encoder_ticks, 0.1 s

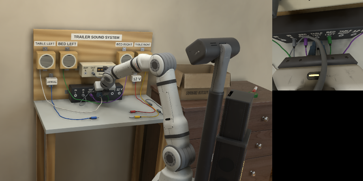R joints 23 18 100 -32 23 43, 637 -300 55, 52 -45 -72, -66 -75 0, 12. Torso joints 255. Base. Camera -257 1293 686, 37 -88 -31, -91 -41 9
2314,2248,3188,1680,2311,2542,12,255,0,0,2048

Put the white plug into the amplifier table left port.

2319,2269,3161,1692,2311,2525,0,255,0,0,2048
